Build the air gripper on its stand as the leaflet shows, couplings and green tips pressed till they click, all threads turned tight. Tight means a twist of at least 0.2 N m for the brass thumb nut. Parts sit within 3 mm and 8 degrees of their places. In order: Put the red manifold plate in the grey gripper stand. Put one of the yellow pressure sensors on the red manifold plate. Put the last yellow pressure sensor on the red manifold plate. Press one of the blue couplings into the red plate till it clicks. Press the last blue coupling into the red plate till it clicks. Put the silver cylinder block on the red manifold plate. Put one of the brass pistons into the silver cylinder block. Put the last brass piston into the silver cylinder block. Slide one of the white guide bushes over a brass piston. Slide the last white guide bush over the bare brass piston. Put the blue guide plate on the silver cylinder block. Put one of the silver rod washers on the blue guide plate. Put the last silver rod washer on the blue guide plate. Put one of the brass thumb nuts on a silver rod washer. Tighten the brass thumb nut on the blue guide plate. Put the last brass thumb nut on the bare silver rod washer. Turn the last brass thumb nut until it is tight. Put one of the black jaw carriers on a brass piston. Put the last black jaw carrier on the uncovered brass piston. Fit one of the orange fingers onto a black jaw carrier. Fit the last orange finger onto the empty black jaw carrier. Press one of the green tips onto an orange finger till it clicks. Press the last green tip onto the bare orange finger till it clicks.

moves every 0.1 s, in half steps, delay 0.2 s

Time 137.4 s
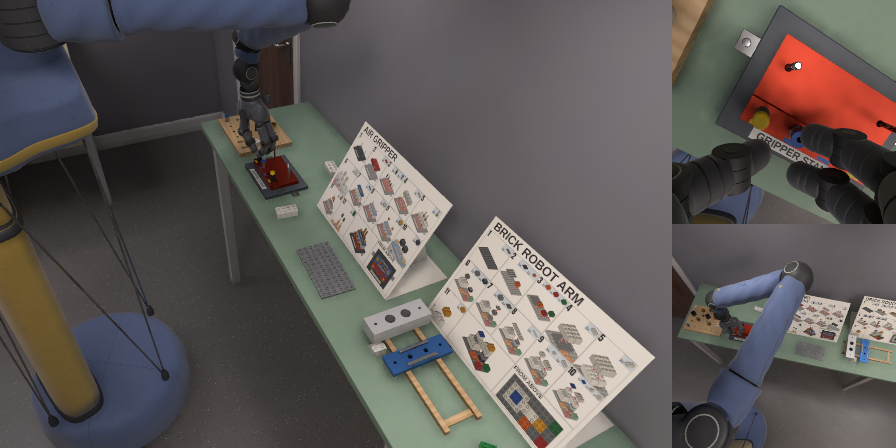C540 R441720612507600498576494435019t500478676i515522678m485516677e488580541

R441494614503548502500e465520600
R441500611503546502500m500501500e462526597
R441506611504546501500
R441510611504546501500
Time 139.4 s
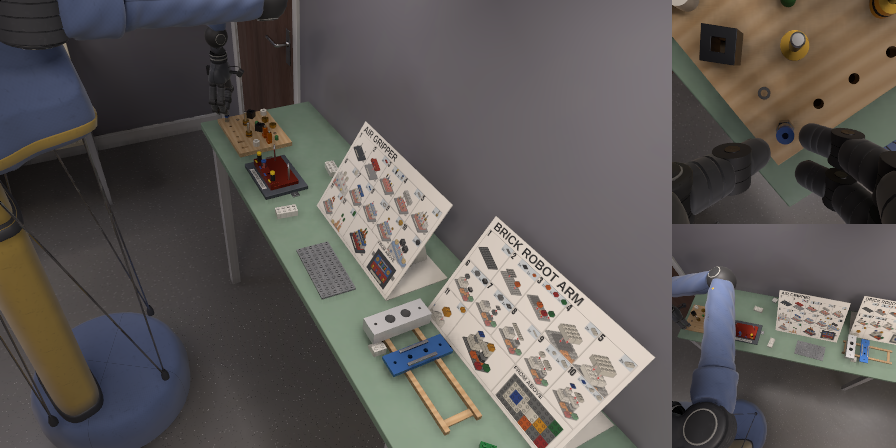C540 R402730688500600500476500403020t500478677i515520678m485520678e452603602

hold
R497506500
R496516502500502500500
R496518502
R497514500
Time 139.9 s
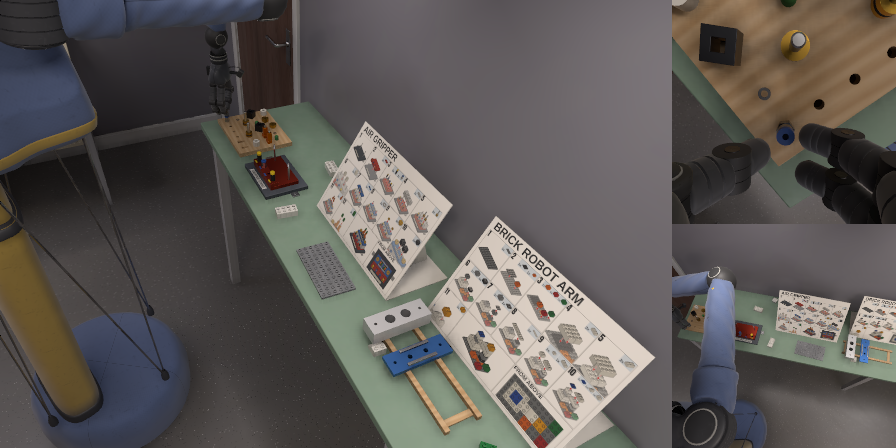C540 R403731688500600499475500403020t500478677i515520678m485520678e452605602

R497520500
R497526500
R497518500
hold
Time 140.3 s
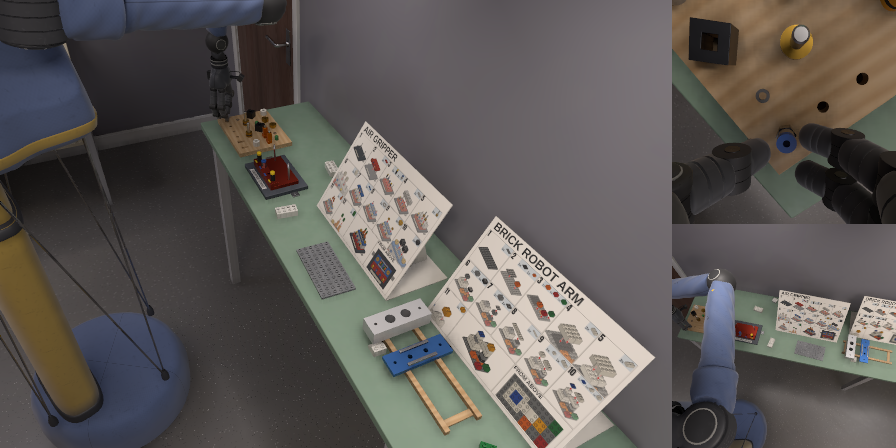C540 R402736688500600499475499403020t500478677i515520678m485520678e451608603

hold
hold
hold
Rt500504500i500495500m500496500
Rt500505500i500494500m500495500
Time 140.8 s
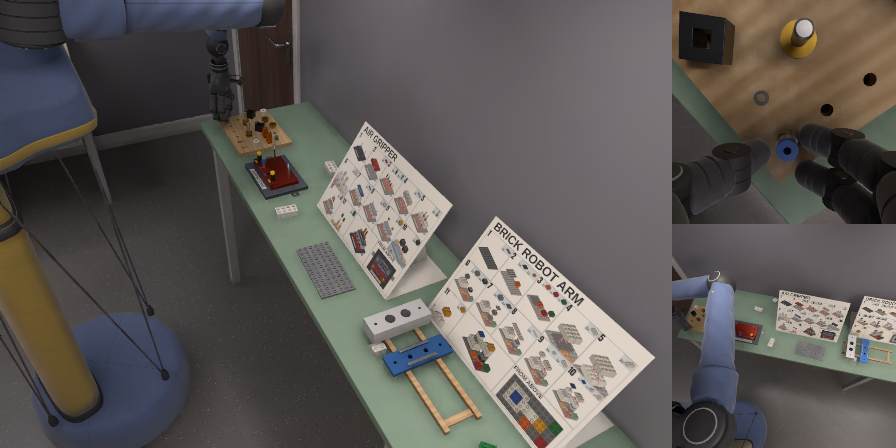C540 R402738688500600500475500403019t500478677i515520678m485520678e451609602

Rt500505500m500495500
Rt500505500i500494500m500495500
Rt500505500i500494500m500495500
Rt500501500i500499500m500495500
Rm500495500
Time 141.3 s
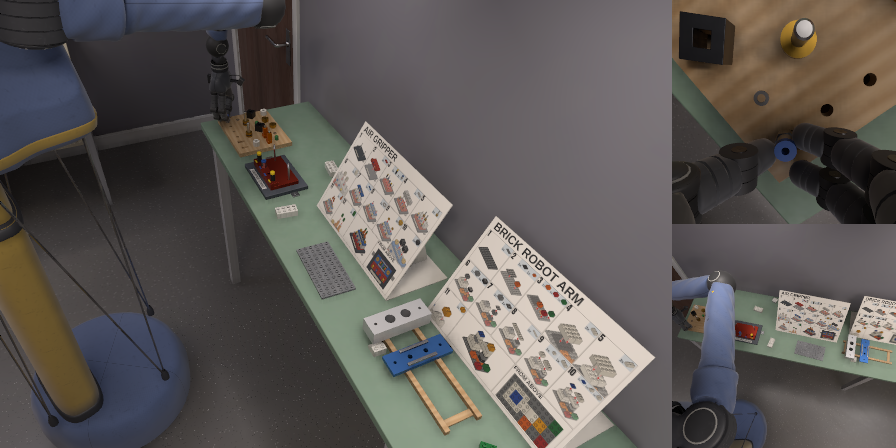C540 R402738688500600500475500403008t500484677i515515679m485514678e451609602

Ri500500499m500495500
Rt500505498i500494498m500499499
Rt500508497i500492497m500498498
R497496500t500510497i500490497m500497498
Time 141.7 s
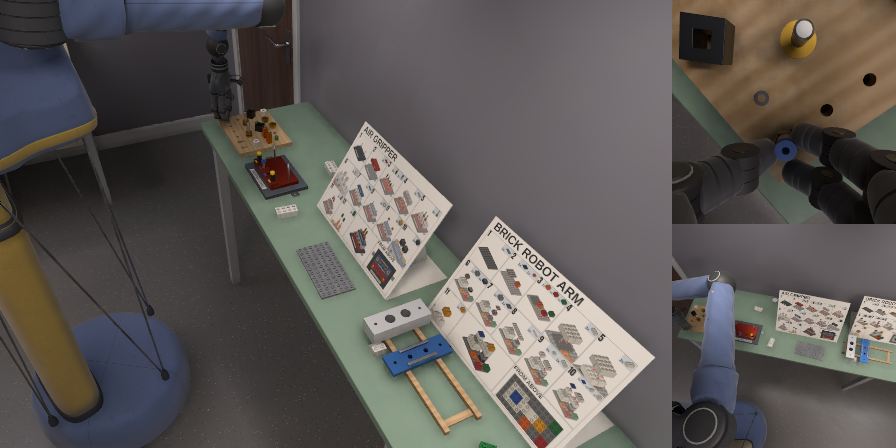C540 R402738688500600500475500403005t500484677i515515679m485508678e451609603

R498482499
R501466493t500507497
R512458471500502500500i500489496
R526458444497504500500
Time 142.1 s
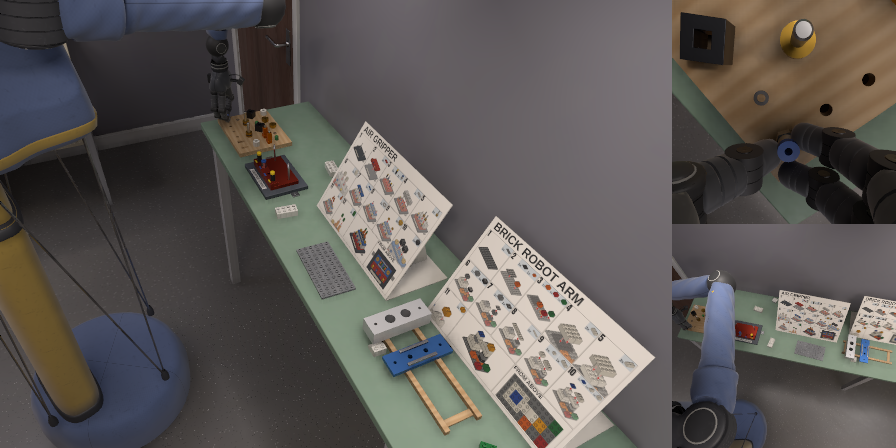C540 R403736688500600500475500403000t500488676i515515679m485506676e452607602

R540460420497506500500
R548462403497508500500
R553464397496508502500e565458417
R553466394496508502500e559432422
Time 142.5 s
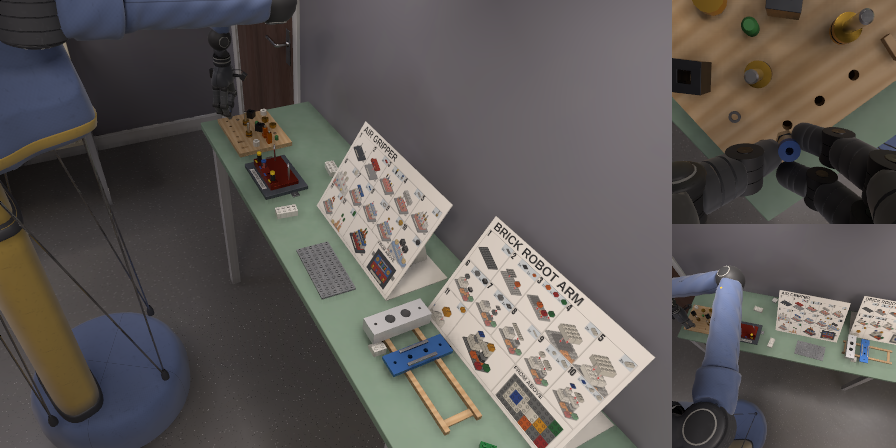C540 R410727674500600499471499404000t500487676i515515679m485505676e465601588

R553472394494508501500e552448421
R554474392494508501500e552468408
R554478392494508501500
R555482391494510501500
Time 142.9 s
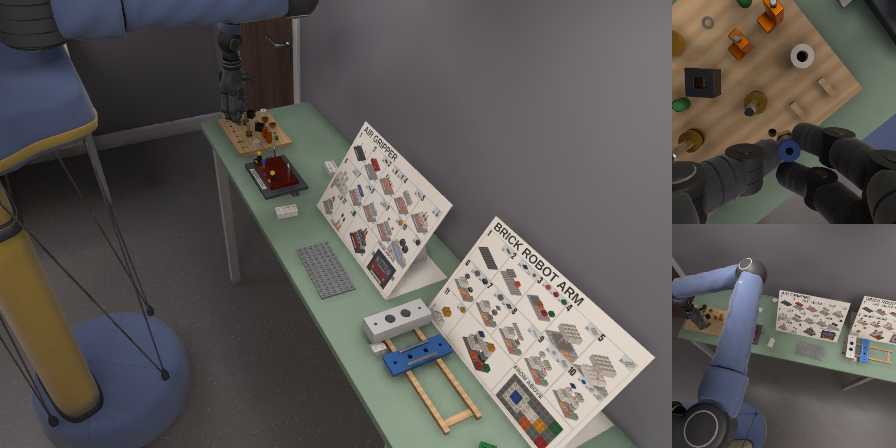C540 R422721651500600497465497406000t500487676i515515679m485505676e477590569

R555486391494510501500
R557490389494508501500e536486393
R554496390494508501500e531488389
R550504394496508499500e525500390
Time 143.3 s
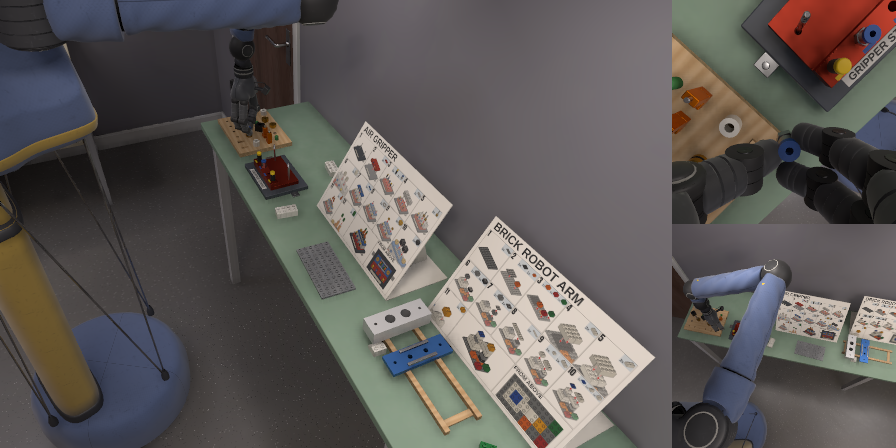C540 R434717626499600495459495409000t500488676i515515679m485505676e487586544

R551522400496508499500e519508398
R545538411496508499500e512518413
R529544441497506500500t500505498i500488495e505528445
R512544471497504500500e501530476
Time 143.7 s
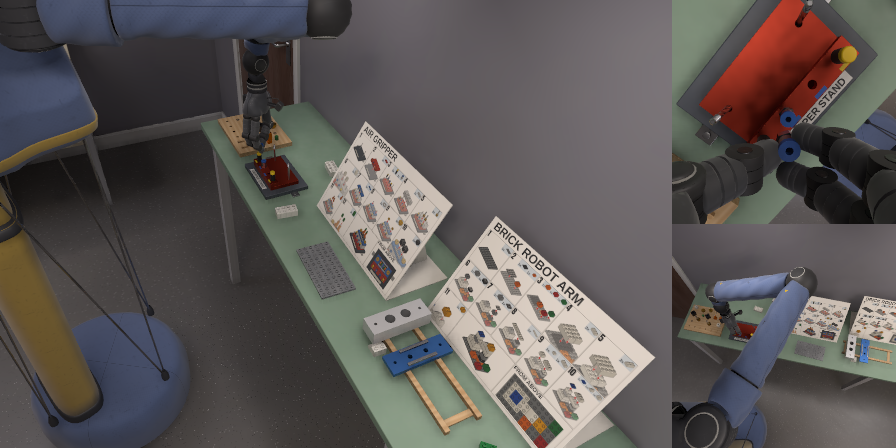C540 R446721603499600493454493412000t500488676i515515679m485505676e491588522

R503528490e501516493
Re501502496
hold
hold
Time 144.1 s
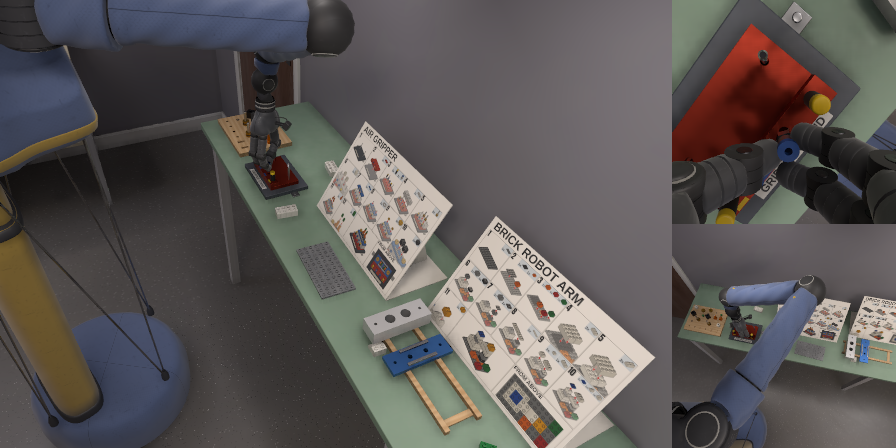C540 R450729597498600491451491413000t500487676i515514679m485505676e491591520

hold
hold
R497502500
R497504500501500498500
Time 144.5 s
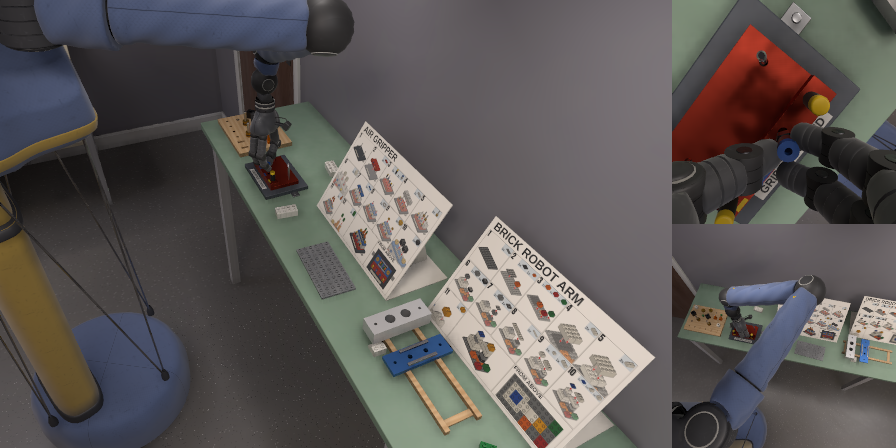C540 R449728597498600491451491413000t500487676i515514679m485505676e491591519

R498504499
R498502499
R497506500
R497510500
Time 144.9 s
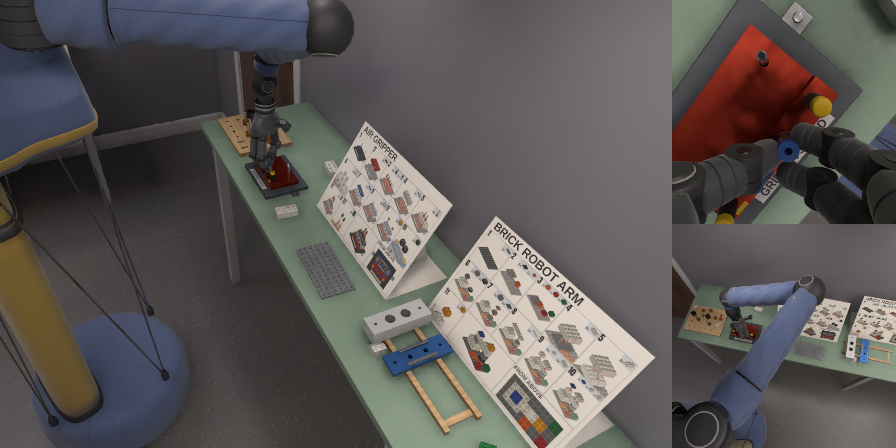C540 R450730597498600492451492413000t500487676i515514679m485505676e491592519

R497506500
hold
hold
R498508499t500507497i500488495m500499499
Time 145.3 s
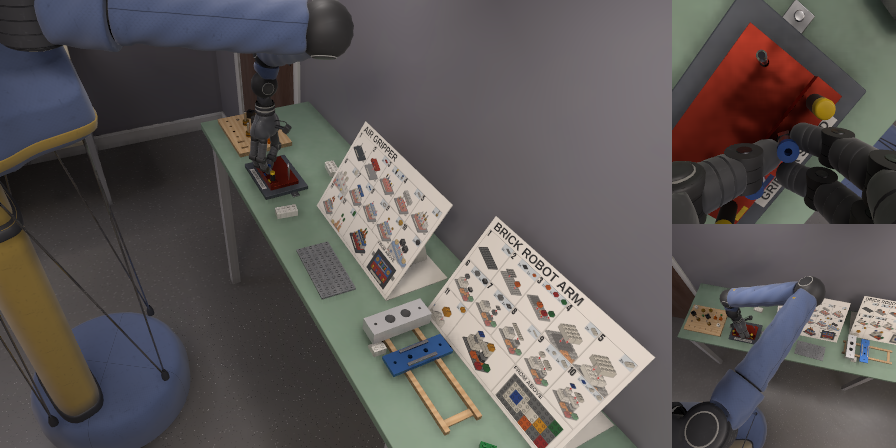C540 R450731597499600492451492413000t500487676i515514679m485505676e491593520

R498514499t500513495i500484494m500495498
R497518498t500514494i500482493m500493497
R497518498
R497516498t500515493i500484494
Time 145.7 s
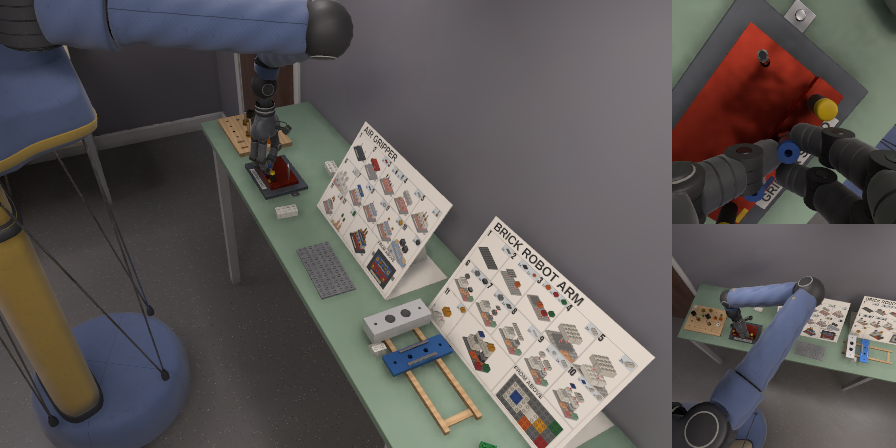C540 R450732597499600492451492413000t500488675i515514678m485503675e491594520

Ri500483494
hold
hold
R497504498t500507497i500491497m500498499
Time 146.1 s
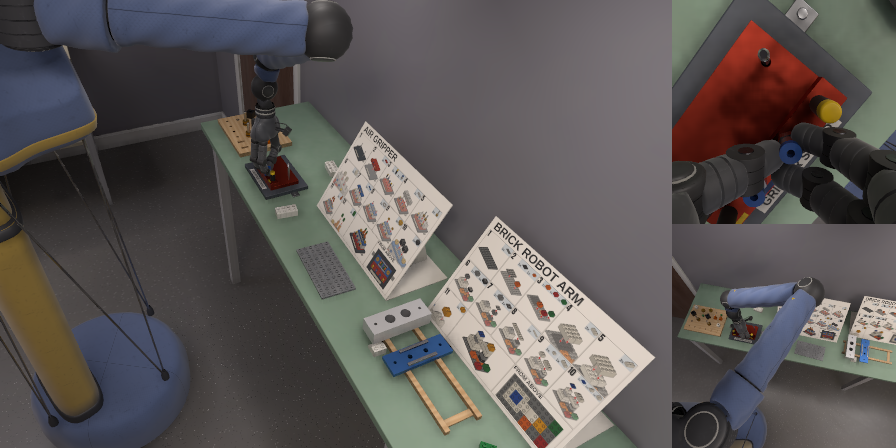C540 R450733597499600492451492413000t500489675i515515679m485501675e491594520

R497500498t500499500i500499500m500499500
R497498498t500499500i500501500m500502500
R497496498t500498500i500503500m500503500
Rt500497500i500504500m500505500
R496492499t500491500i500508499m500514501
R496474499t500480501i500514500m500523503
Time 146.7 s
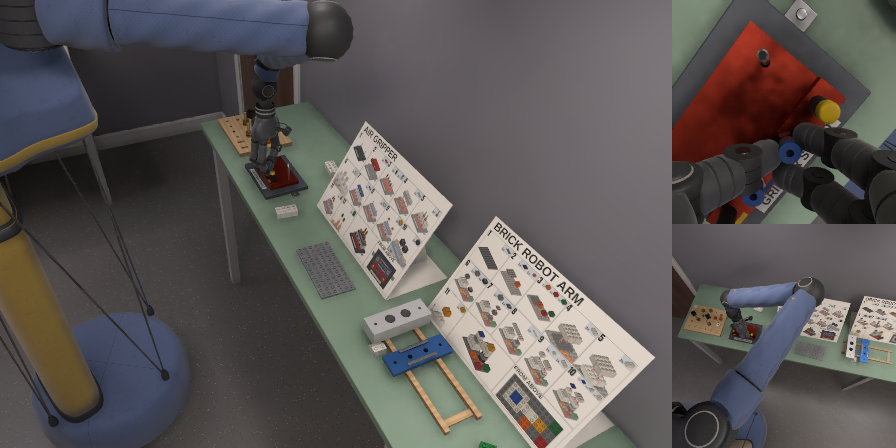C540 R450733597499600492451492413002t500486675i515517679m485503674e491594520

R500456497500502500500t500473501i500521499m500530503
R509440482500506500500t500476501i500521500m500529503
R522434459500512500500t500486500m500520501e505458435
R541442425501522498500i500507500e503462398
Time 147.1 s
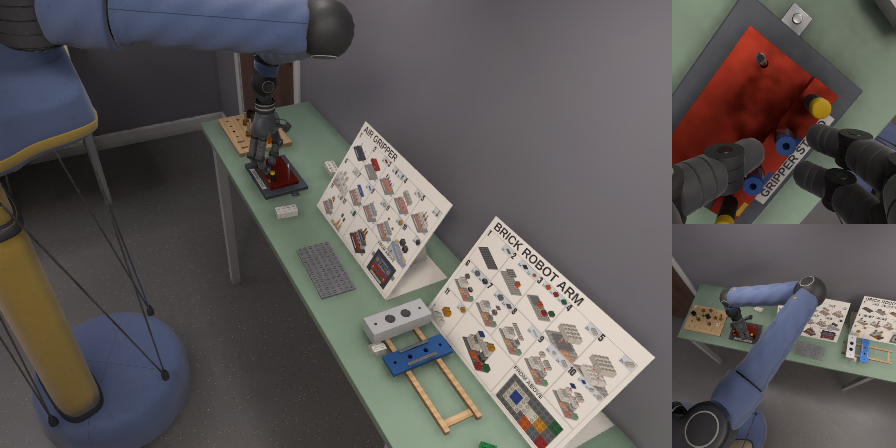C540 R450726596498600492450492414044t500464676i515533678m485528677e492590515

R558458400500534497500e499476369
R566474387500544497500m500502500e489492352
R569480386500550497500e481494353
R569490384498552496500e473500357
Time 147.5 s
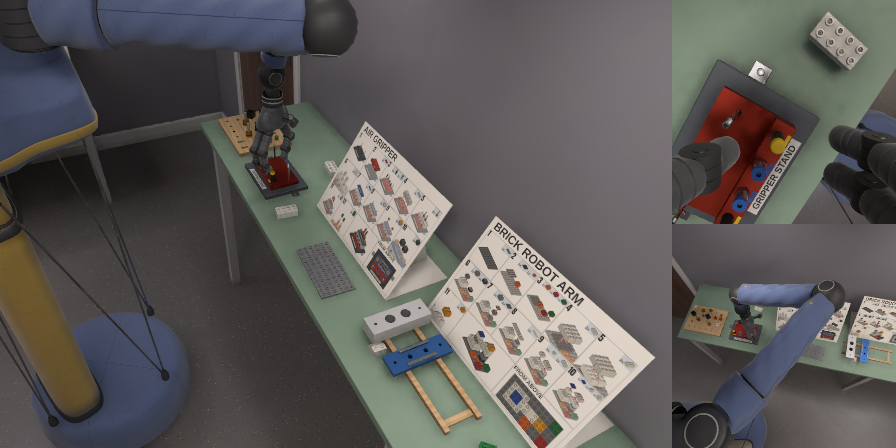C540 R461715579498600493434494425065t500455676i515543678m485543678e491583488

R567492385499552494500e465502363
R566496387501552496500e459504368
R567498385501552496500e455506373
R566502384500550497500e449508384
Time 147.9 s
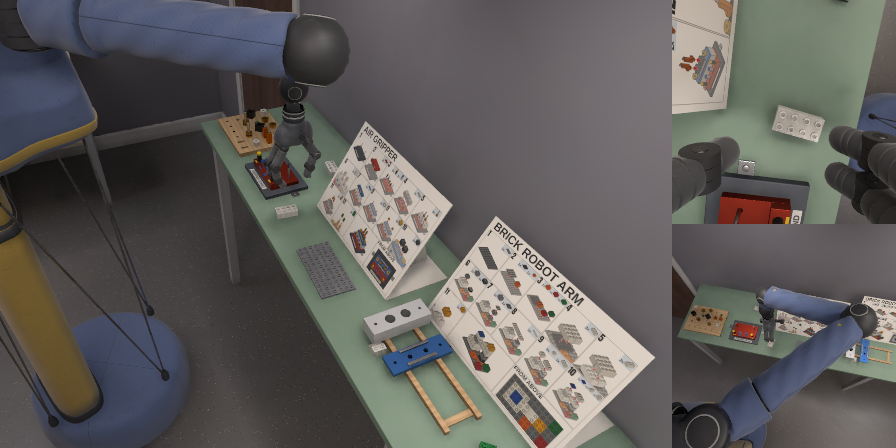C540 R477714553499600495410496457066t500455676i515543678m485543678e483583457

R569502384500552497500e446510391
R567502385499552494500e447508405
R567506385499550494500e447506412
R569506386501550496500
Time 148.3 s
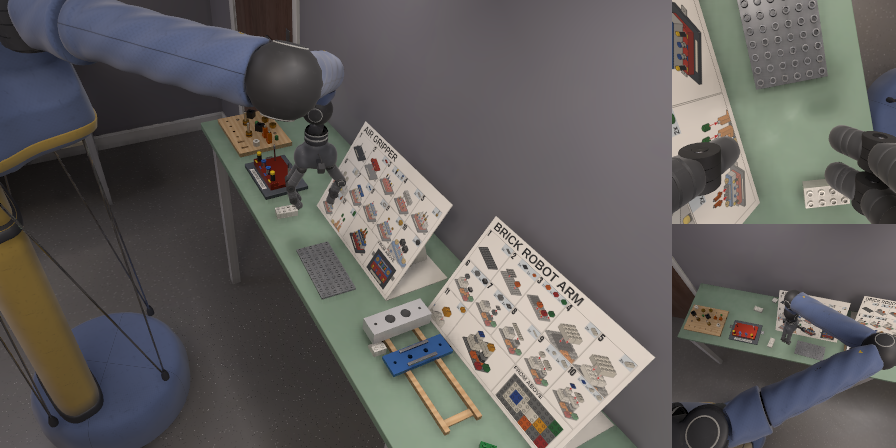C540 R492715527498600496400498496066t500455676i515543678m485543678e471584433

R567508385501552496500
R569510384500552497500
R567510385500552497500
R566512387501552496500
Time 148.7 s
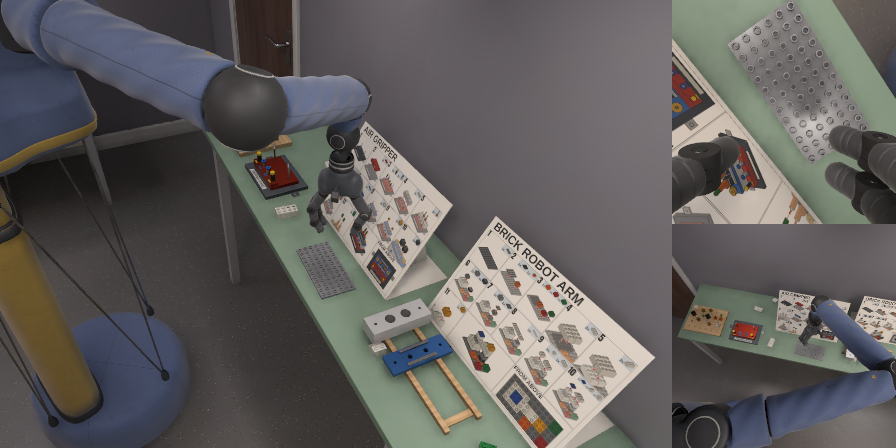C540 R508717501499600497406500535066t500455676i515543678m485543678e460586417

R566514387501550496500
R567516385501552496500
R567516389501550496500
R562518396500546497500
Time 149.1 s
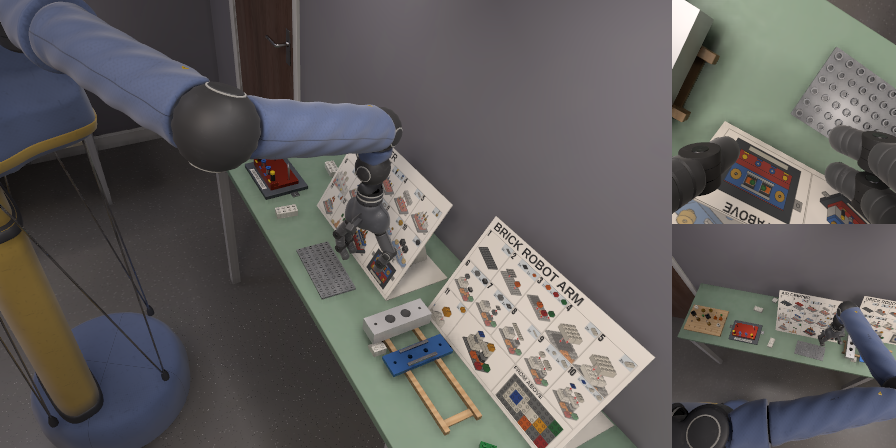C540 R523721476499600499427500569066t500455676i515543678m485543678e453587409

R555520404500542497500
R540520430500528497500
R526518454500516497500
R510508480500508497500
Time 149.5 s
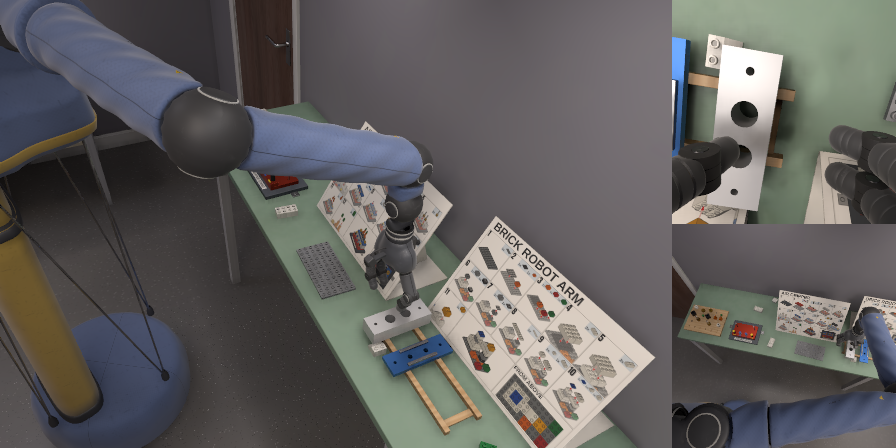C540 R537726454499600500454500589066t500455676i515543678m485543678e452588408

R501500496
hold
hold
hold
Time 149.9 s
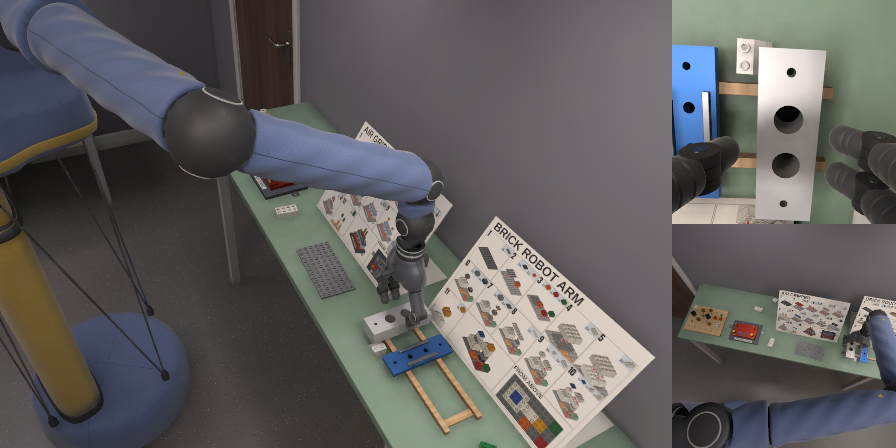C540 R540728449500600500459500591066t500455676i515543678m485543678e452588409

hold
R496496502
hold
hold
hold
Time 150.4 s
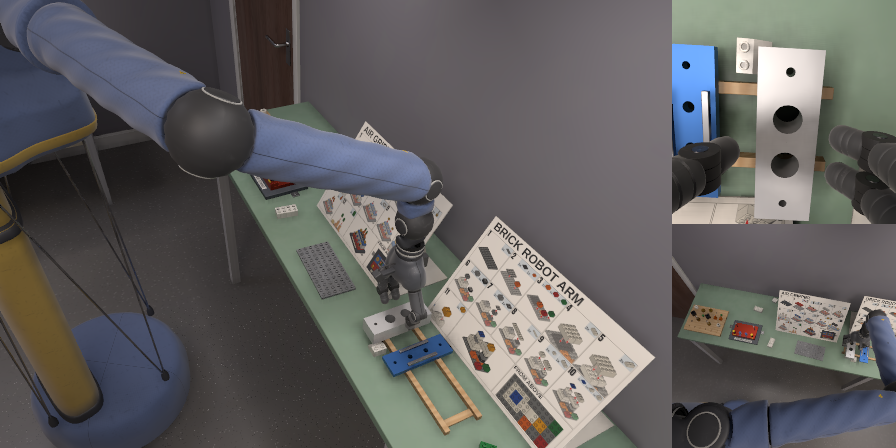C540 R539728450500600500459501591066t500455676i515543678m485543678e452588409

R495504503
R493514505
R496516505
R498512503500500500500
R497516500
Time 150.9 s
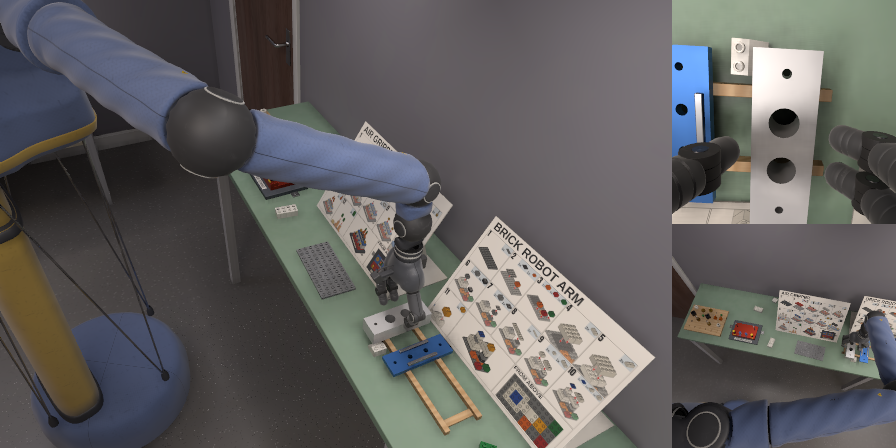C540 R539731450500600500459501591066t500455676i515543678m485543678e454588410

R496520499
R496514499
R497502500
hold
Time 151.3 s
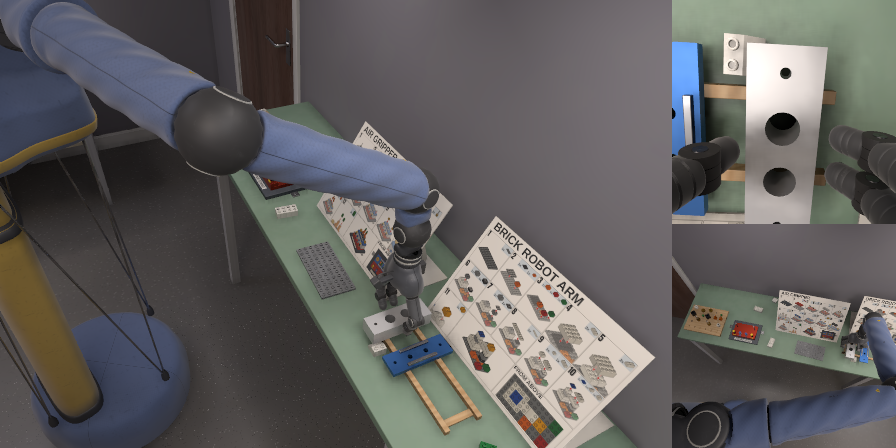C540 R539735450500600499459500591066t500455676i515543678m485543678e455589412

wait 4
R497496498
hold
hold
hold
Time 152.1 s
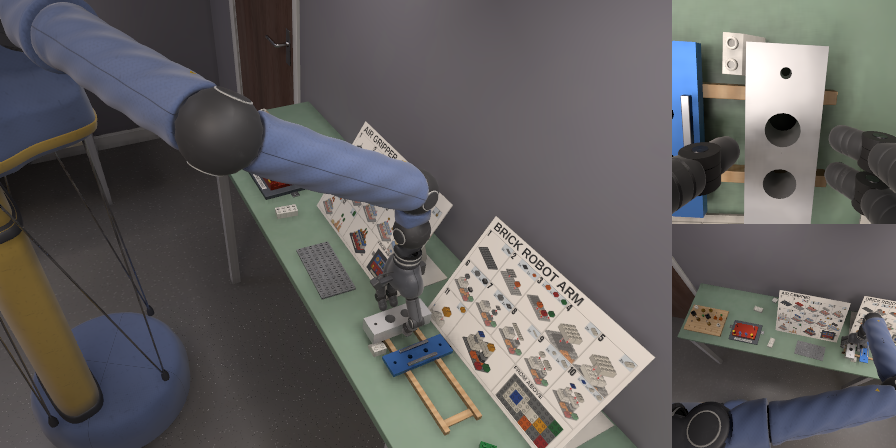C540 R539735450500600499459501591066t500455676i515543678m485543678e455589411

Rt500505500i500495500m500495500
hold
Ri500495500m500495500
Rt500505500i500495500m500495500
Rt500505500i500495500m500495500
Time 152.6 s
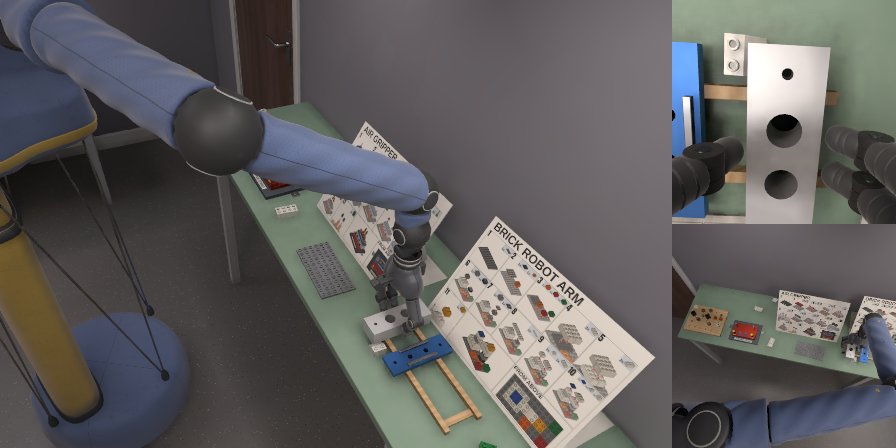C540 R539735450500600500459501591058t500459676i515539678m485539678e455589411

Ri500495500m500495500
Rt500501500i500494500m500495500
Rt500499500i500499500m500499500
Rt500513497i500490497m500491497
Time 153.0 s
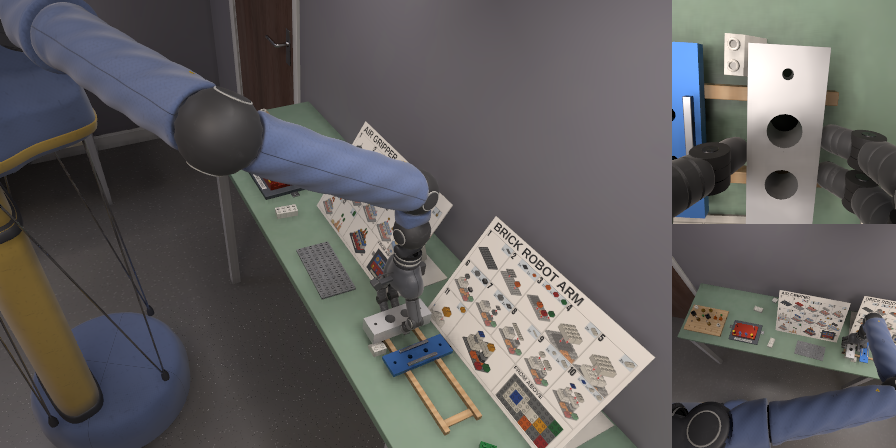C540 R539735450500600500459500591050t500462676i515534679m485534678e455589411

R497496500t500526492i500481494m500481494
Rt500536486i500473491m500473491
Rm500474492
R494484501i500473491m500473492
R492466501t500534487
R476446501
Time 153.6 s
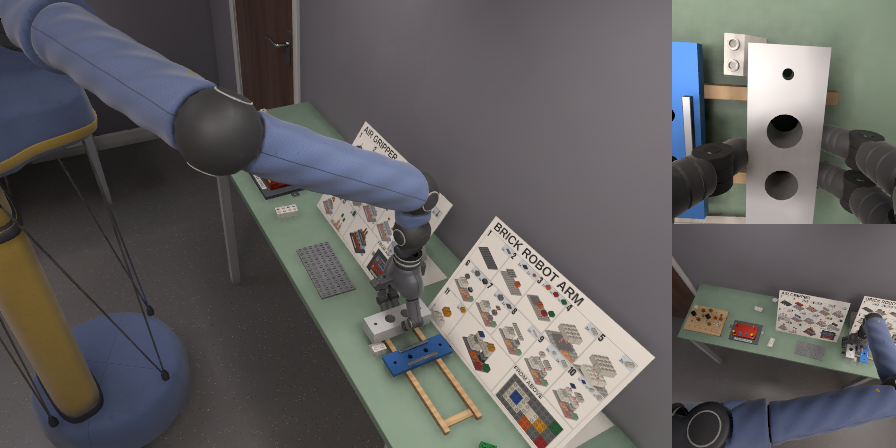C540 R539735450500600500459500591046t500465676i515533678m485533678e455589411

R451428504
R430428521
R420440549
R421456578
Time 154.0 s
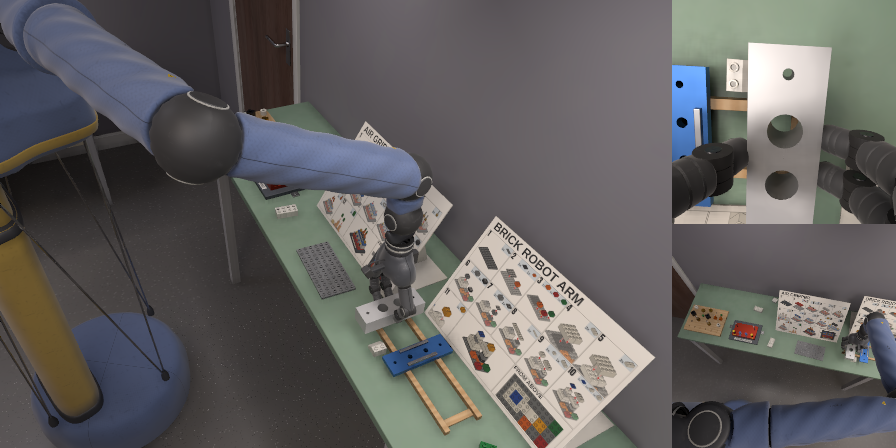C540 R530723452501600499459501591045t500465676i515533678m485533678e445587402

R426470594
R434482603
R439488607
R440492608
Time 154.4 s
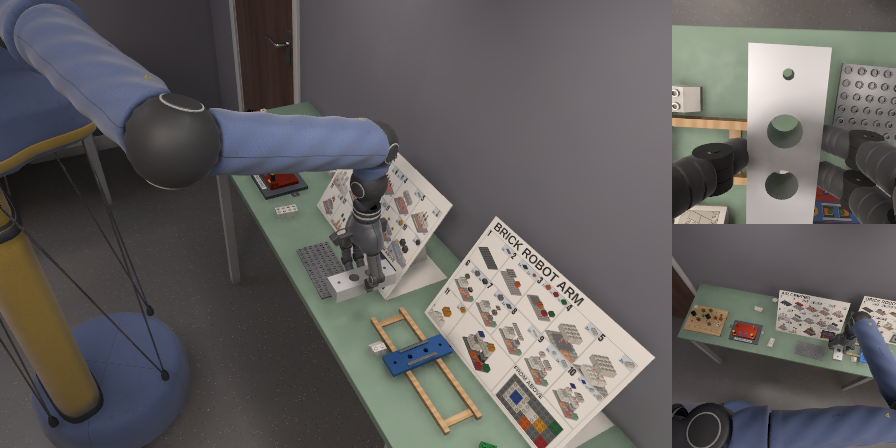C540 R514716471501600499459501591045t500465676i515533678m485533678e444586401

R443494608
R445494609
R445494609
R445492612502504501500e555506559
